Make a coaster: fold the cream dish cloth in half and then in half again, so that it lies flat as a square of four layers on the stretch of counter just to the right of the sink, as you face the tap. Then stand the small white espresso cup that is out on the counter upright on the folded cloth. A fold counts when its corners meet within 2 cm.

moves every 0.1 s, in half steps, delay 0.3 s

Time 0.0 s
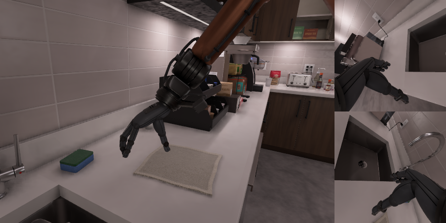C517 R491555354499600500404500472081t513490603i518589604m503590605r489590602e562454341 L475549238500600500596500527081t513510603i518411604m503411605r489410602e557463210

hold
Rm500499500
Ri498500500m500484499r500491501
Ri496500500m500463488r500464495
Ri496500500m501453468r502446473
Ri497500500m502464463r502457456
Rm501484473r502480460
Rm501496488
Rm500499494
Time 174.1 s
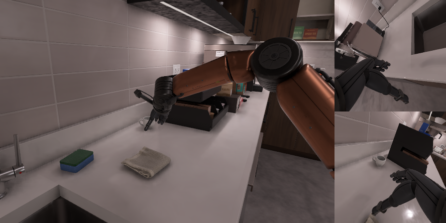C517 R490567434455587521539497592081t512489603i518589604m503589605r490590602e564505360 L481564215500600500596500527081t513510603i518411604m503411605r489410602e574491197

R522514566515504534500e519532532
R522514566514504536500
R521514568516504537500
R518514568517504535500
R518514568517504535500
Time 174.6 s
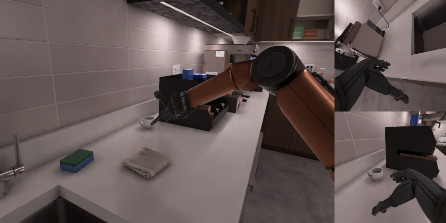C517 R495568453432564534543497590081t512489603i518589604m503589605r490590602e568510366 L481564215500600500596500527081t513510603i518411604m503411605r489410602e574491197

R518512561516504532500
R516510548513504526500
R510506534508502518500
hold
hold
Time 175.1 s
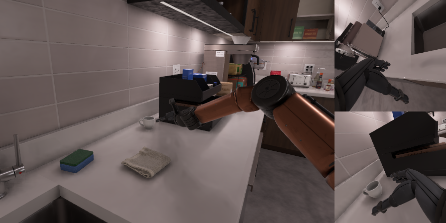C517 R500572470418537543546499589081t512489603i518589604m503589605r490590602e576528378 L481564215500600500596500527081t513510603i518411604m503411605r489410602e574491197

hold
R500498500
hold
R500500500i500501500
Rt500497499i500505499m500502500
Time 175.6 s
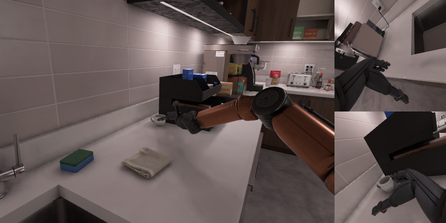C517 R502572476415526546547500588081t512489603i518589604m503589605r490590602e578535381 L481564215500600500596500527081t513510603i518411604m503411605r489410602e574491197

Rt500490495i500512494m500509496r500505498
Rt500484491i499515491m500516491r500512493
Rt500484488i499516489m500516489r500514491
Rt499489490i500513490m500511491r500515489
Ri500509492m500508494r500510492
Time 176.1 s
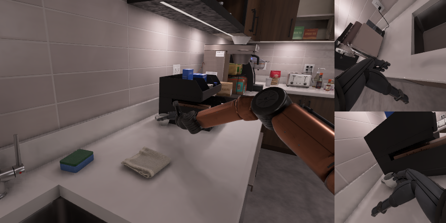C517 R502573476415526546547500588081t512486602i518594602m503592604r490591601e578535381 L481564215500600500596500527081t513510603i518411604m503411605r489410602e574491197

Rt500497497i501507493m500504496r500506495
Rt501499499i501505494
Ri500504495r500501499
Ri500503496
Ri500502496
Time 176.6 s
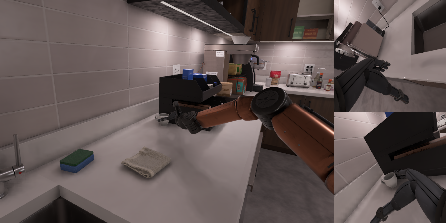C517 R502573476415526546547500588081t512469589i517609593m503610592r490610589e578535381 L481564215500600500596500527081t513510603i518411604m503411605r489410602e574491197

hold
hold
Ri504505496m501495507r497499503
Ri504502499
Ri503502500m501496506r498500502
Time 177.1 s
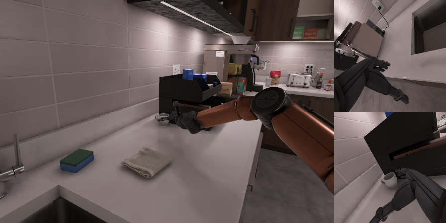C517 R502573476415526546547500588081t513469589i518611589m503610591r490611588e578535381 L481564215500600500596500527081t513510603i518411604m503411605r489410602e574491197

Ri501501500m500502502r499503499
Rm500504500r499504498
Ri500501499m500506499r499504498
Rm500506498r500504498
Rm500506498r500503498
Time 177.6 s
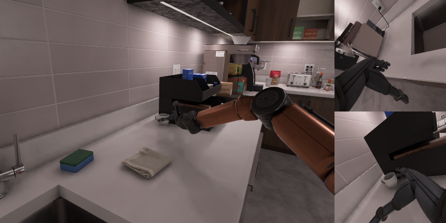C517 R502573476415526546547500588081t513469589i521616587m504608598r487612589e578535381 L481564215500600500596500527081t513510603i518411604m503411605r489410602e574491197

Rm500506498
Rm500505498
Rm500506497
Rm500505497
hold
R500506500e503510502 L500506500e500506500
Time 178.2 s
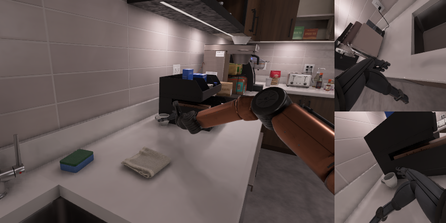C517 R502573476415526546547500588081t513469589i522616586m504618595r486617587e578535381 L481564215500600500596500527081t513510603i518411604m503411605r489410602e574491197

R500514500e503520502 L500516500e500516500
R502518501e502520501 L500518500e500518500
Le500510500
hold
R501498498
hold
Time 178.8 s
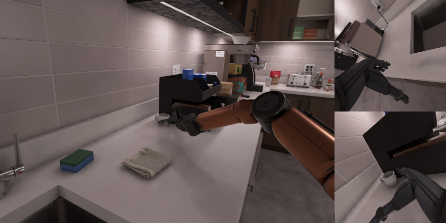C517 R502575476415526546547500588081t513469589i522616586m504624591r486617586e578538381 L481567215500600500596500527081t513510603i518411604m503411605r489410602e574493197

hold
Rm500495504r500498502
hold
Rm500495503
hold
hold
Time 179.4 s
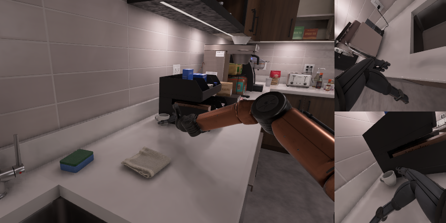C517 R502575476415526546547500588081t513469589i522616586m504621593r486617587e578538381 L481567215500600500596500527081t513510603i518411604m503411605r489410602e574494197

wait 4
R504508514501496510500
R507518525500492521500
R510524531498492524500
R511520529499492522500
R507514525
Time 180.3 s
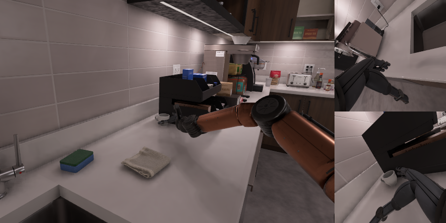C517 R502577478413522544546502589081t513469589i522616586m504618595r486616588e579541382 L481567215500600500596500527081t513510603i518411604m503411605r489410602e574494197

R498506520
R491502516
R493504517498500499500
R493504517
R492502514499500497500
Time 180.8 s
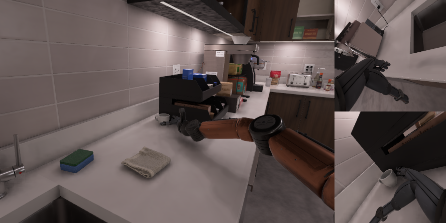C517 R503580485409511540541508591081t513469589i521616586m504618595r486616588e580555385 L481567215500600500596500527081t513510603i518411604m503411605r489410602e574494197

hold
hold
hold
R500500504502498497500
R498502508503498490500
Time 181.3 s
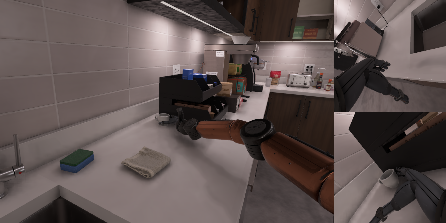C517 R501581488409513540541509591081t513469589i521616586m504618595r486616588e574559384 L481567215500600500596500527081t513510603i518411604m503411605r489410602e574494197

R497502510
R497498510
R497500510
R497498510
R496500507
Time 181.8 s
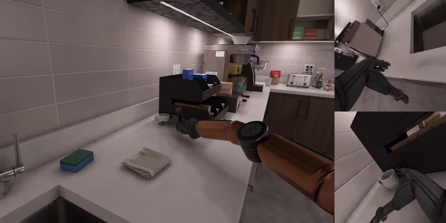C517 R501582490409516539540506591081t513469589i521616586m504618595r486616588e571561383 L481567215500600500596500527081t513510603i518411604m503411605r489410602e574494197

R495500504
R495500504
hold
R496500500
R495500497501498498500m500499501
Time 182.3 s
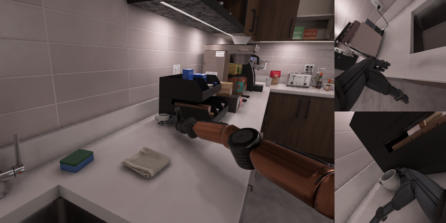C517 R500582492409516539540506591081t513469589i521616586m504618595r486616588e564566382 L481567215500600500596500527081t513510603i518411604m503411605r489410602e574494197

R490498494
R489498496500498500500
R487498495499498502500m499497502
R485500494m499497502
R486498492500498500500
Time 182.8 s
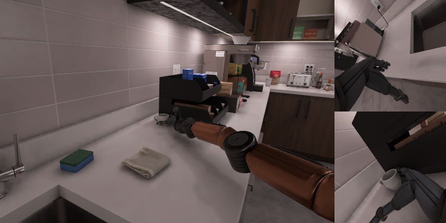C517 R498582491409517538540505592081t513469589i521616586m504618595r486616588e560568380 L481567215500600500596500527081t513510603i518411604m503411605r489410602e574494197

R486500492500496500500
R486500492m500500501
R484500491500498500500m500501500
R486498492m500501499
R493498496500498500500m501501499
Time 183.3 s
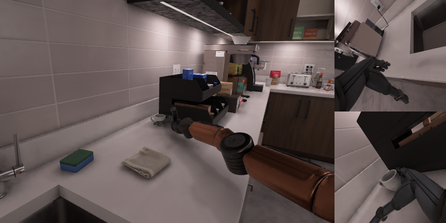C517 R494582489408517536538506593081t513469589i521616586m503616596r486616588e557568379 L481567215500600500596500527081t513510603i518411604m503411605r489410602e574494197

R495498497m501500499
hold
Rm500498501
Rm499498502
Rm500499501
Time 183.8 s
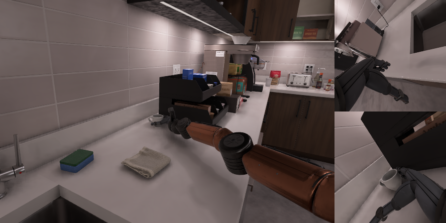C517 R491582488408517535536506593081t513469589i521616586m504618595r486616588e557568379 L481567215500600500596500527081t513510603i518411604m503411605r489410602e574494197

hold
R500496500500500504500
R497494498496502511500
R493492496493500517500
R491490495493498517500
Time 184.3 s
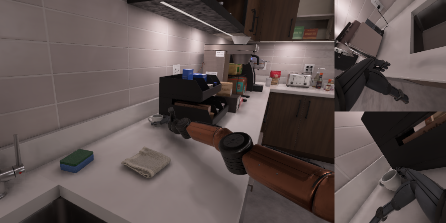C517 R491582488408516535536506593081t513469589i521616586m504617596r486616588e557568379 L481567215500600500596500527081t513510603i518411604m503411605r489410602e574494197

R490492494493498517500
R489492491492494518500m499500500
R490492490492490514500
R490494490496490507500m499500501
R488498489499490502500m499499502
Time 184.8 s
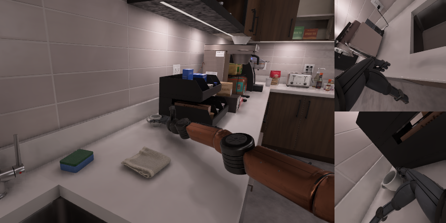C517 R489579487406505533533517593081t513469589i521616586m504617595r486616588e557568379 L481567215500600500596500527081t513510603i518411604m503411605r489410602e574494197

R491500488500488500500m499498502
R491498488500488500500m500497502
R493498489500490500500m500498500
R494500490500492500500m501500498
Rm501501497
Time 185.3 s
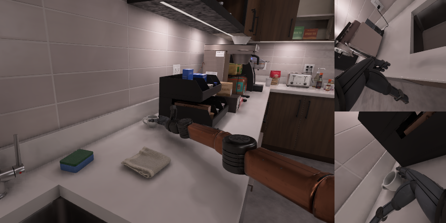C517 R486579483403501523523521595081t513469589i521616586m503617596r486616588e557569379 L481567215500600500596500527081t513510603i518411604m503411605r489410602e574494197

Rm501501498
R500498500m500501500
Rm500500501
hold
R498498499501500498500m500499501
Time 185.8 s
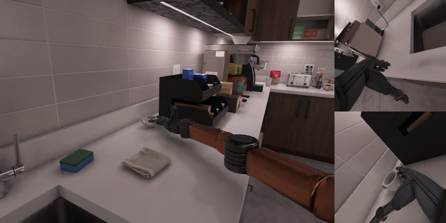C517 R485579482402501519519521596081t513469589i521616586m504617594r486616588e559569380 L481567215500600500596500527081t513510603i518411604m503411605r489410602e574494197

R494498494500498496500
R490500490499494495500
R487500486499494497500m499499502
R482500480501494498500m499498502
R485500478500492500500m498497503
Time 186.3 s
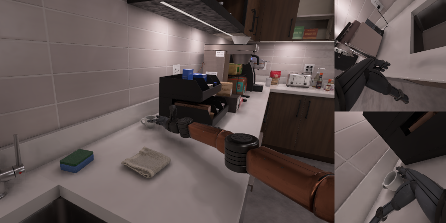C517 R484578481402503518518521596081t513469589i521616586m504618595r486616588e559568380 L481567215500600500596500527081t513510603i518411604m503411605r489410602e574494197

R486498476500492500500m498497503
R485498478500492500500
R485500475500492500500m500498501
R485500475500492500500m502500499
R486498476500492500500m503503496
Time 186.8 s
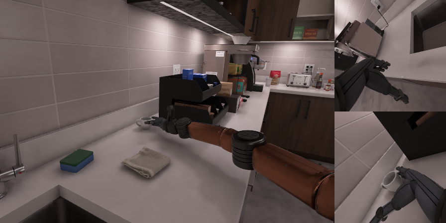C517 R480579476401504512513520597081t513469589i521616586m503617597r486616588e565566382 L481567215500600500596500527081t513510603i518411604m503411605r489410602e574494197

R487498479500494500500m503504495
R491500488500500496500m502504495
R494504503504512489500m499501498
R494506515508520482500m498499502
R493506519510524478500m498498504
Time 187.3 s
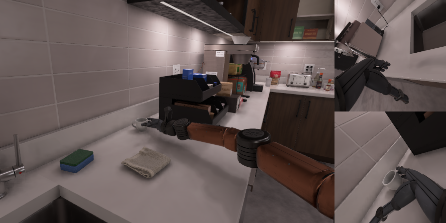C517 R476579469400504506506520598081t513469589i521616586m506619593r486616588e569565383 L481567215500600500596500527081t513510603i518411604m503411605r489410602e574494197

R497506521511528477500m499498503
R499506522511528477500
R499502522510526478500m500499501e436494470
R499502518508520482500
R499504509504512489500
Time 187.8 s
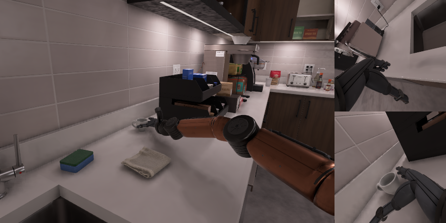C517 R474581474406521526529509595081t513469589i521616586m504618595r486616588e560555380 L481567215500600500596500527081t513510603i518411604m503411605r489410602e574494197

R499500502502506497500
hold
hold
hold
R504502509500504500500
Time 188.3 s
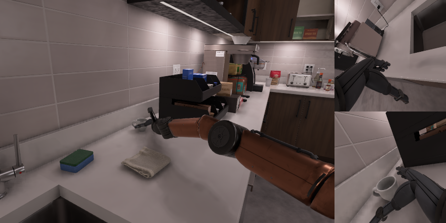C517 R474581477413529539541500591081t513469589i521616586m504618596r486616588e548556375 L481567215500600500596500527081t513510603i518411604m503411605r489410602e574494197

R504500514501504503500
R496500507
R499498502
hold
hold
hold
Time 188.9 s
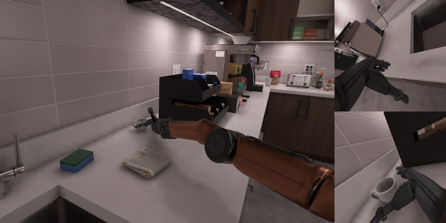C517 R474582479413528541543500590081t513469589i521616586m504618596r486616588e546561374 L481567215500600500596500527081t513510603i518411604m503411605r489410602e574493197

Rt500502502i499496504m500498501
Rt501507507i498488510m500491505r501496503
Rt501513511i497479515m500483508r502488508
Rt502516511i497478513m500480508r503482511
Rt502514508i498484509m500481505r502482510
Rt499509504r501485506
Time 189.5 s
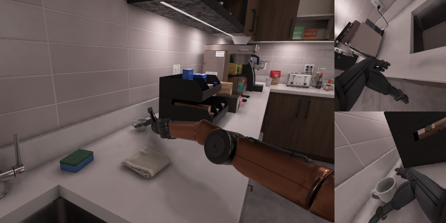C517 R474582479413528541543500590081t513471591i521612590m504615597r486615589e546562374 L481567215500600500596500527081t513510603i518411604m503411605r489410602e574493197

hold
hold
Rt499505502i500495501m500494500r500493501
Rt500509502i500495501
Rt500508501i500497500r500494500
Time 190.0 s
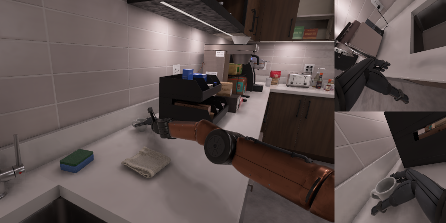C517 R474582479413528541543500590081t514489603i518588605m504590605r489591602e546562374 L481567215500600500596500527081t513510603i518411604m503411605r489410602e574493197

Rt500503501i500505499m500495500r500496500
Rm500495500r500496500
Rt500499500m500495500r500495500
Rt500501499m500495500r500495500
Rm500495500r500495500
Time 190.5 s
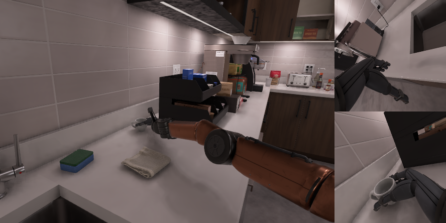C517 R474582479413528541543500590073t513497605i517582606m504583605r489582602e546562374 L481567215500600500596500527081t513510603i518411604m503411605r489410602e574493197

Rt500503499m499495500r500495500
Rt500504500m499495500r500495500
Rt500505500m500495500r500495500
Rt500506500m500495500r500495500
Rm500495500r500495500
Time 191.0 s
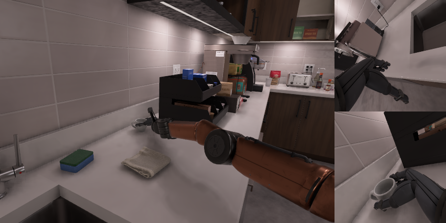C517 R474582479413528541543500590069t513499604i518585605m503576605r489574602e546562374 L481567215500600500596500527081t513510603i518411604m503411605r489410602e574493197

Rt499500500m500499500r500499500
Rt500511500i500496501m500497499r500505500
Rt501523499i500489503m500494499
Rt502531496i500485503m500491499
Rt501526496m501488498
